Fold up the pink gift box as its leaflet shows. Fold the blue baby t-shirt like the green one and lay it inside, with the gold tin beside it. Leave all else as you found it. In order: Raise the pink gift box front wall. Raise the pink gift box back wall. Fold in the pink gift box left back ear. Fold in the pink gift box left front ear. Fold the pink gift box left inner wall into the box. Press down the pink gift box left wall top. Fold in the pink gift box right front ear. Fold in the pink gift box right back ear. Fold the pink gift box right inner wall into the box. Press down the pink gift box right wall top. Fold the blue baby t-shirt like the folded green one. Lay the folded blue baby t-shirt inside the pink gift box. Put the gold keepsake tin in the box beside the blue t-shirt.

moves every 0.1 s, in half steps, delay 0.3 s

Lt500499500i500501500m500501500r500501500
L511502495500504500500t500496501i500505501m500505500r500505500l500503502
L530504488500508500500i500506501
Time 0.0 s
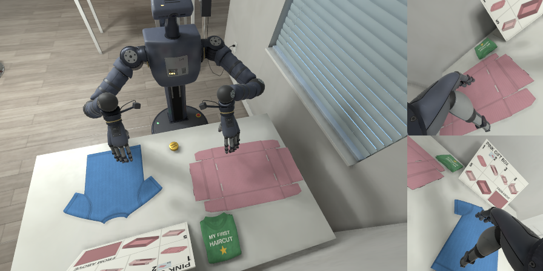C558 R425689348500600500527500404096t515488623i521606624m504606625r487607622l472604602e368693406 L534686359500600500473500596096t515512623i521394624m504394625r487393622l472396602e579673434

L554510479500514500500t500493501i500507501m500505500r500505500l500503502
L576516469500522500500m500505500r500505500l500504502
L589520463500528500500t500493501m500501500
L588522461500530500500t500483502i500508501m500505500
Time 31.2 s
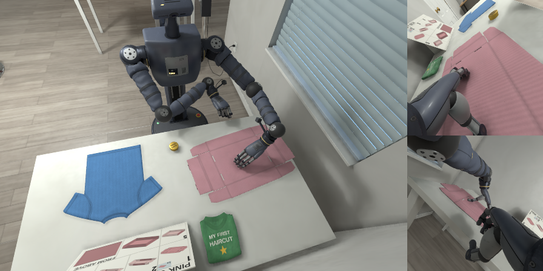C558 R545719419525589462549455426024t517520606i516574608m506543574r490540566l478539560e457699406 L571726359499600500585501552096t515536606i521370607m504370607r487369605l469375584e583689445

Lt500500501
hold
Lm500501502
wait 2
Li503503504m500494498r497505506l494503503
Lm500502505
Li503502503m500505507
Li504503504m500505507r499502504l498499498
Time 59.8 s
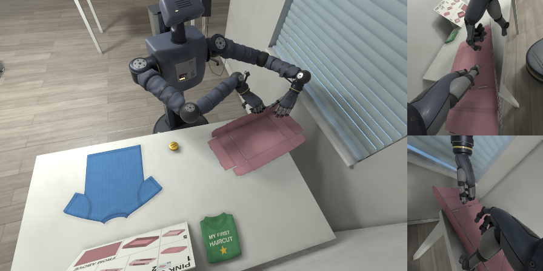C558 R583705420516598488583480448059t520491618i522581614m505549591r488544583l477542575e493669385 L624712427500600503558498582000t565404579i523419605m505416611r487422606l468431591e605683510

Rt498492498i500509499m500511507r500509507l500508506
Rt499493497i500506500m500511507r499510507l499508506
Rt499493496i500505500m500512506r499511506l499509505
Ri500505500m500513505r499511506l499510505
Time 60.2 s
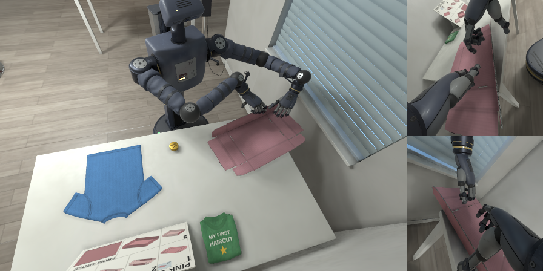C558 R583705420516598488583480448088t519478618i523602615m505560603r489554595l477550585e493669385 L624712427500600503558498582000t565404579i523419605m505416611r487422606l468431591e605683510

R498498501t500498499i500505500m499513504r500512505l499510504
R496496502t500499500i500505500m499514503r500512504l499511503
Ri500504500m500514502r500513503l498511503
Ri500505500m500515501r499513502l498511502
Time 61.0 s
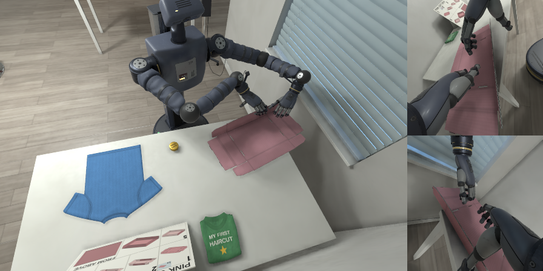C558 R582704420516598488583480448096t517471615i523616614m505593615r487583609l473575597e493669385 L624712427500600503558498582000t565404579i523419605m505416611r487422606l468431591e605683510

R494486487502486504500i500505498m500506501r500506501l499506500e483474477 L511494486500490500500
R490478478503476507500i500504498m500506501r500505501l499505501e474464468 L517490475498484501500
R487476473506468508500i500505498m500505501r500505501l499504500e464454460 L522488466497478499500
R487478467507466510500m500505501r500505501l499504500e462454460 L523490460497476499500
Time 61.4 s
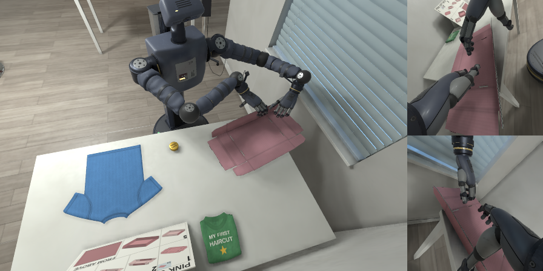C558 R582704420515598489585481450096t517471615i524623612m505607616r486597610l471589596e493667384 L625711427500600503556498583000t565404579i523419605m505416611r487422606l468431591e605683510

R488482466507466510500i500504498m500505501r500504501l499504500e462474465 L521492459497476499500
R492490464506466508500i501505497m500505501r499504501l500504500 L520494458497474499500
R493498461503466507500i501505496m500505500r499504501l500504500 L516498455497474499500
R495504456501464506500m500506500r499505501l499504500 L516500453499476498500
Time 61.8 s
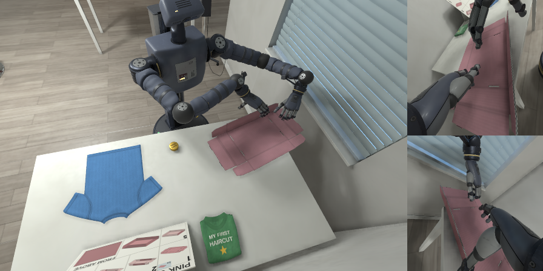C558 R579699415511599495594488469096t517471615i525629610m504614617r486604612l469595597e486659376 L629709420500600501544499590000t565404579i523419605m505416611r487422606l468431591e605684505

R495506452500464504500i500501499m500506500r500505501l499504500 L515502451500476500500
R496508449500464504500m500505500r500505500l499504500 L514506449500476500500
R496510449498464505500m500505499r500505500l499504499 L511510448499476498500
R498512453498464505500m500506499r500505500l499504499 L510512447499476498500
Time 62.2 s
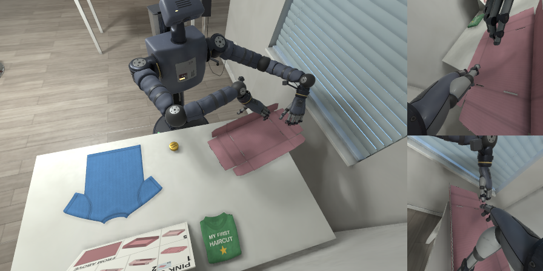C558 R578698407506600499600494494096t517471615i525634607m504621618r485609613l469601597e479659371 L633709411500600500526500596000t565404579i523419605m505416611r487422606l468431591e605684498

R500512458500464504500m500506499r500505499l499504499 L512514446500476500500
R501516469500466504500m500505499r500505499l499504499 L509518443500476500500
R499520478499470503500m500506498r500505499l499504499 L508522441499476498500
R498530486497480504500m500506497r500505499l499504498 L508526441499476498500
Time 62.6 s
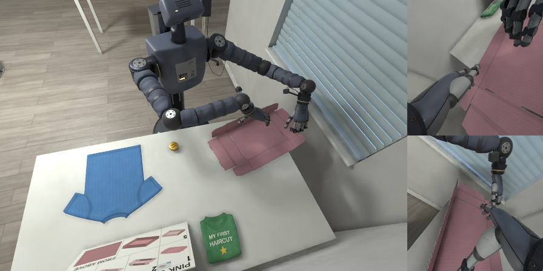C558 R577700397503600500599497517096t517471615i525635606m504627617r485615613l468605596e476662369 L635710401500600500511500599000t565404579i523419605m505416611r487422606l468431591e604685489

R499540487497490504500m500506497r499505499l499504498e504512505 L507528439499474498500
R498554492497494504500m500505497r499505499l499504498 L504530437499476498500
R497558495497494504500m500504498r499505498l499503498 L501530440499478498500
R498548496r500505498l499503498 L500524453499482498500
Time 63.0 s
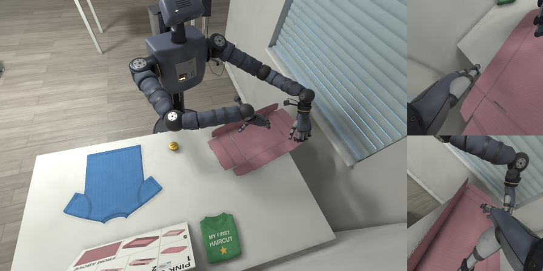C558 R577705390499600500592500540096t517471615i525635606m504637615r485623612l466611595e478666371 L637715387500600501490499600000t565404579i523419605m505416611r487422606l468431591e602685479

R500530500r500505497l499503498 L502516471499488498500
R500514500r500505498 L501506488
Rr500505497l499503498
Rl499503498
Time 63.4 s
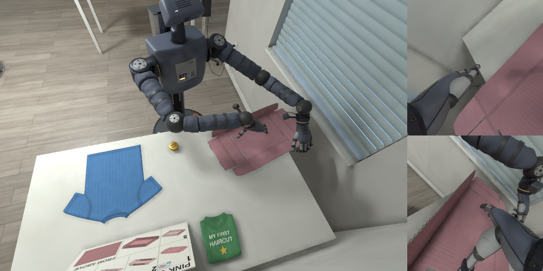C558 R576716389497600499590503544096t517471615i525635606m504642612r484629610l465616592e478671372 L638721374500600500474500597000t565404579i523419605m505416611r487422606l468431591e598686468

hold
R500504500
R502516495
R505526491l500501499
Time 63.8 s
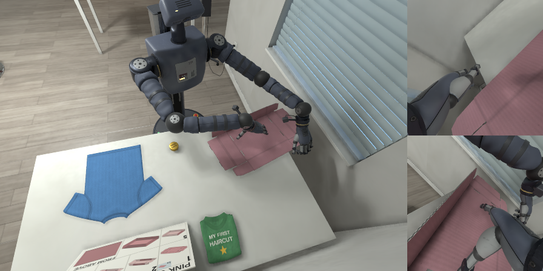C558 R576718389497600499590503544096t517471615i525635606m504642612r484635607l464619590e478672372 L638722373500600500472500596000t565404579i523419605m505416611r487422606l468431591e597686467

R504530494
R501528497
R498526501
R498524501
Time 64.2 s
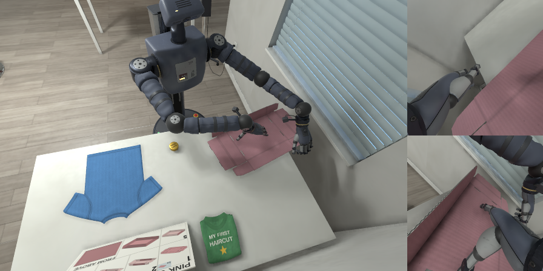C558 R577721388497600499590503544096t517471615i525635606m504642612r484636606l463621588e479673373 L638722373501600500472500596000t565404579i523419605m505416611r487422606l468431591e597686467

R497524499t500497498 L499500498
R499526498m500498502
R499528498t502498499
R496528497m501497503
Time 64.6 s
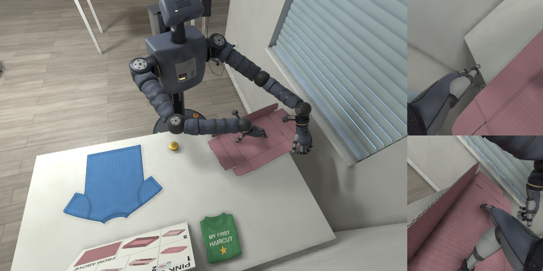C558 R577725388498600499590502544096t517470615i525635606m504643611r484636606l463622588e479676373 L638722373501600500472500596000t565404579i523419605m505416611r487422606l468431591e597686467

R496528497500498504500t503499499m501496504
R496528497t504499499m502496504
hold
hold
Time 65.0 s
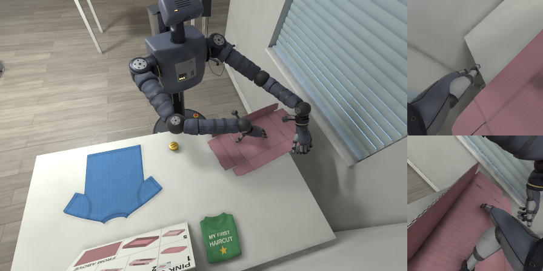C558 R577725388499600498590502544096t517468613i525635606m504643611r484636606l463622588e479677374 L637722373501600500472500596000t565404579i523419605m505416611r487422606l468431591e597686466

R495530498
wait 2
Lr501506504l499505503
Lr501504504l501505503
Lr501501504l503505503
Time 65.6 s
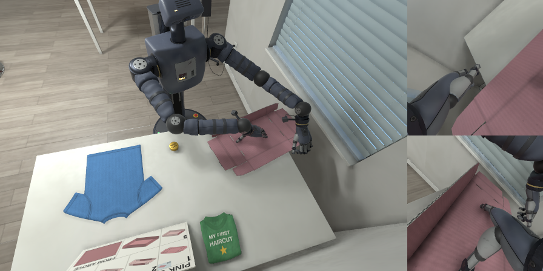C558 R577725388500600499590501544096t518467612i525635606m504643612r484636606l463622588e479677374 L637722373501600500472500596000t565404579i523419605m505416611r487422606l468431591e597686466

Lr501496503l503504503
Lr500495503l502502503
Lr500495503l501500503
Lr500496503l500497503
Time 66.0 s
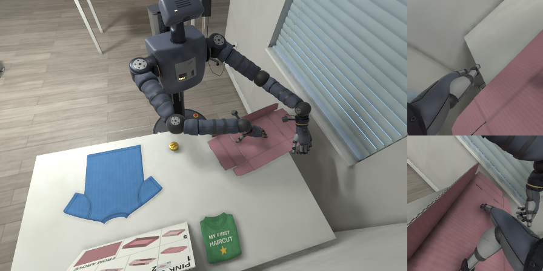C558 R577725388500600499590501544096t518467612i525635606m504643612r484636606l463622588e479677374 L637722373501600500472500596000t565404579i523419605m505416611r488425611l470436594e597686466

Lr500496503l500497503
Lr500496503l500496503
Lr500496502l500496503
Lr500495502l500496502
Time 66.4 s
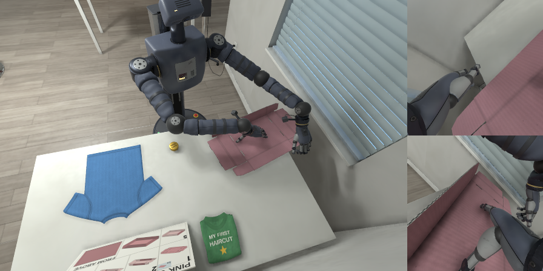C558 R577725388500600499590501544096t518467612i525635606m504643612r484636606l463622588e479677374 L637722373501600500472500596000t565404579i523419605m505416611r488419614l471437598e597686466

Lr500495502l500496502
Lr500496502l500496502
Lr500496502
L504506498r500495502l499497502
L505506496r500495501l499496502
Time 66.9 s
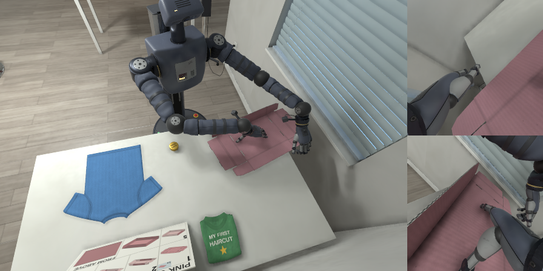C558 R577725388500600499590501544096t518467612i525635606m504643612r484636606l463622588e479677374 L637722373501600500472500596000t565404579i523419605m505416611r488412618l471430602e597686466

L505506496501500502500r500495501
L503504496r500495501l500496501
Lr500495501l500496501
Lr500495501l500496501
L502506499l500496501
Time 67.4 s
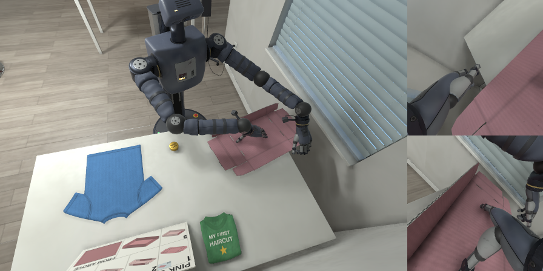C558 R577725388500600499590501544096t518467612i525635606m504643612r484636606l463622588e479677374 L638722373501600500472500596000t565404579i523419605m505416611r488405621l471425605e597686466

L502514499l499496501
L504524498l499496500
L501536497l499495500
L499540498l500495500
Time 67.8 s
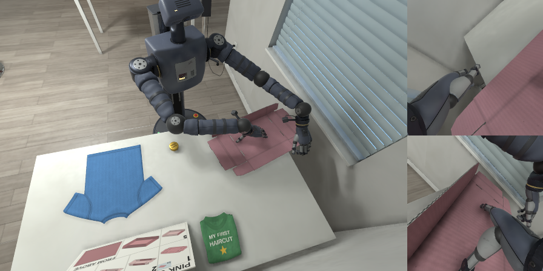C558 R577725388500600499590501544096t518467612i525635606m504643612r484636606l463622588e479677374 L638723373500600500472500596000t565404579i523419605m505416611r488398622l471419607e597686466

L498536501l500496500
L496526506l500496500
L494518511l499496500
L492510517l499496499
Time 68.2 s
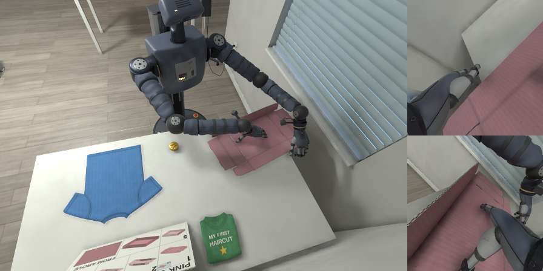C558 R577725388500600499590501544096t518467612i525635606m504643612r484636606l463622588e479677374 L637728373500600500472500596000t565404579i523419605m505416611r488397622l470413607e596688466

L491506519l499495499
L491504519l500495499
L493502514l500496499
L495502509l500495498
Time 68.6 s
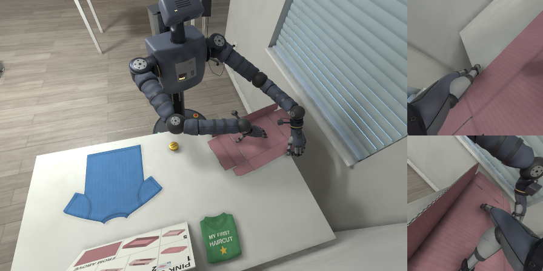C558 R577725388500600499590501544096t518467612i525635606m504643612r484636606l463622588e479677374 L635732376500600500472500596000t565404579i523419605m505416611r488397622l469407607e596691470

Ll499494497
Ll500496498
Ll500498499
hold
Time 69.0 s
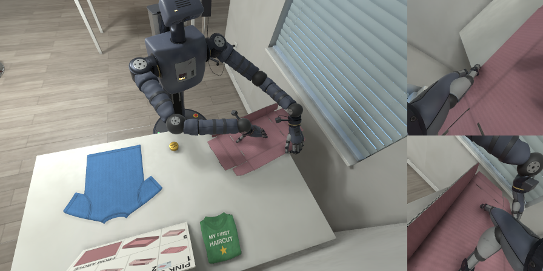C558 R577725388500600499590501544096t518467612i525635606m504643612r484636606l463622588e479677374 L634732379500600500472500596000t565404579i523419605m505416611r488397622l468402605e597693475

L501502497
L501496497e505492502
L504490498
L504480498
L503472501
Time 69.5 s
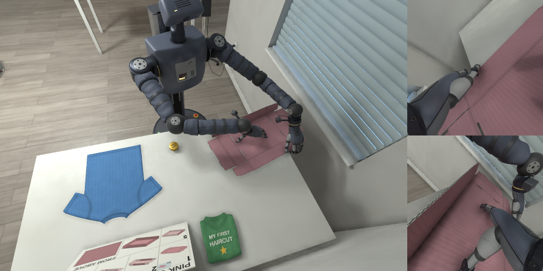C558 R577725388500600499590501544096t518467612i525635606m504643612r484636606l463622588e479677374 L634732379500600500472500596000t565404579i523419605m505416611r488397622l468398603e598693475

L500468504
L497470508
L495468509
L494468511
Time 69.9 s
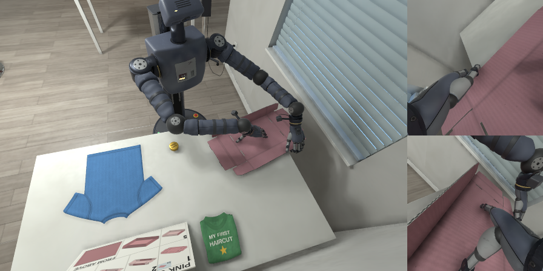C558 R578725388500600499590501544096t518467612i525635606m505643612r484636606l463622588e479677374 L634728379500600501472499596000t565404579i523419605m505416611r488397622l468398603e599691475

L493470512
L490472516
L489476518
L488478521
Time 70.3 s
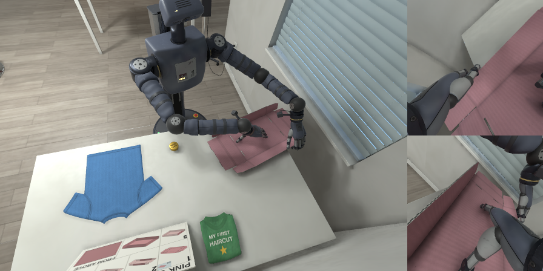C558 R578725388500600499590501544096t519467612i525635606m506643612r484636606l463622588e479677373 L633722382500600501472499596000t565404579i523417607m505416611r488397622l468398603e600689478

L486482522
L488488521
L490494516
L493498512
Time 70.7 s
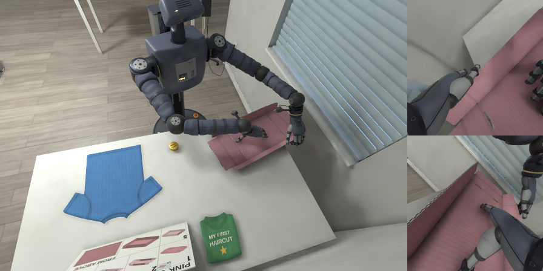C558 R578725388500600499590501544096t519467612i525635606m506643612r484636606l463622588e479677374 L631718385500600501472499596000t565404579i523416607m505416611r488397622l468398603e602689482

R494532496
hold
hold
L497502504
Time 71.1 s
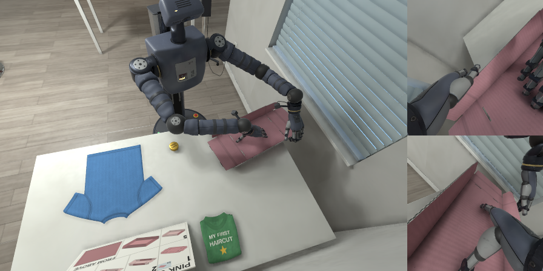C558 R578725388499600499589501545096t519467612i525635606m507643612r484636606l463622588e479677374 L628716390500600500471500596000t565404579i523415607m505416611r488397622l468398603e602689487

L494500507
L493500514
L489500518
L486502522
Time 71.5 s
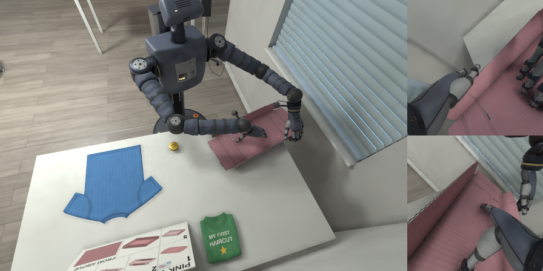C558 R578726388500600499589501545096t519467612i525635606m508643612r484636606l463622588e479677374 L628716390500600500472500596000t565404579i523415607m505416611r488397622l468398603e603689487

L487506524
L489508523
L488510521
L491510518
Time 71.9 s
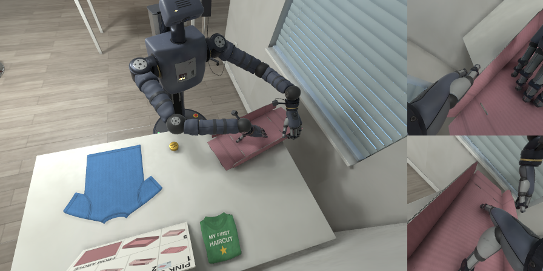C558 R578726388500600499589501545096t519467612i525635606m508643612r484636606l463622588e479677374 L626715394500600500472500596000t565404579i523414606m505416611r488397622l468398603e603689491

L494512511
L499512507
hold
hold
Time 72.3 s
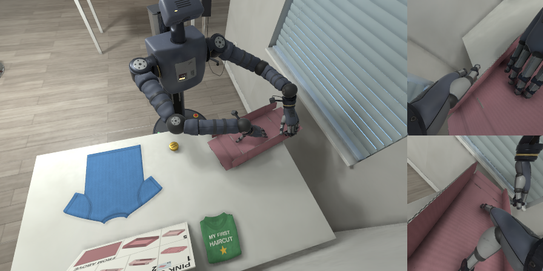C558 R578726388500600499589501545096t519467612i525635606m508643612r484636606l463622588e479677374 L624715398500600499472501596000t565404579i523414606m505415611r488397622l468398603e603689496

hold
L500512504
L499514507
L498516510m500502499
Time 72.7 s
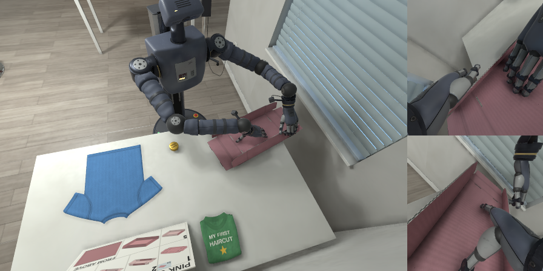C558 R578726388499600499589501545096t519467612i525635606m508643612r484636606l463622588e479677374 L623715398500600499472501596000t565404579i523415606m505415611r488397622l468398603e603689497

L496518511
L496518511i500504500
hold
L500514504i500503500
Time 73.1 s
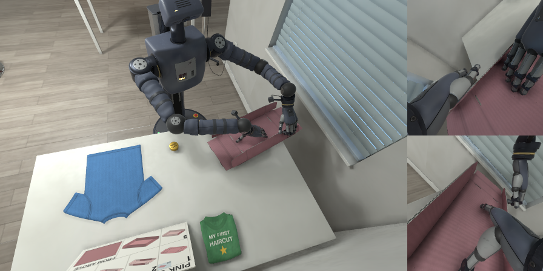C558 R578726388500600499589501545096t519467612i525635606m508643612r484636606l463622588e479677374 L623716399500600499472501596000t565404579i523415605m505415611r488397622l468398603e603690498

hold
hold
Li500502500
L502514504
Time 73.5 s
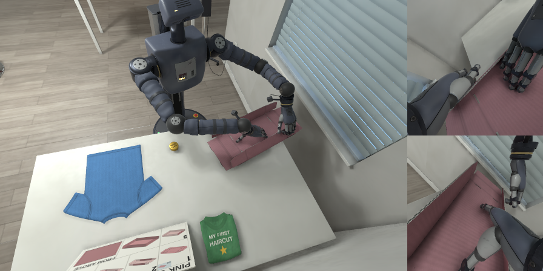C558 R578726388500600499589501545096t519467612i525635606m508643612r484636606l463622588e479677374 L622717401500600499472501596000t565404579i523416606m505415611r488397622l468398603e603690500

L499518507m500503500
hold
hold
hold
L505510497m500504499
